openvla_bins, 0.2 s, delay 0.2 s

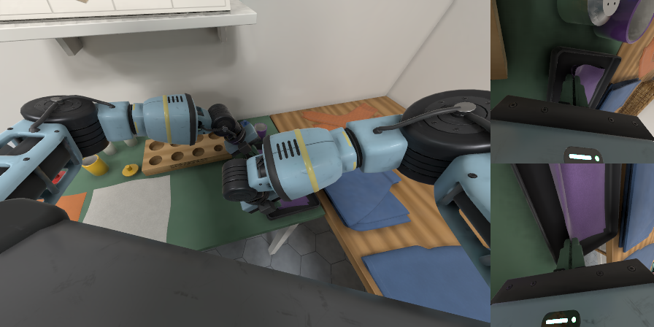R 93 122 495, 51 41 75, 82 -50 -28, 2. L 38 -37 618, 52 41 75, 82 -50 -29, 2. Base. Head 12 52. Camera 493, 0 -61 -79

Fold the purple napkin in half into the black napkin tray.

127 128 128 128 128 128 28 127 128 128 128 128 128 40 128 128 128 128 128
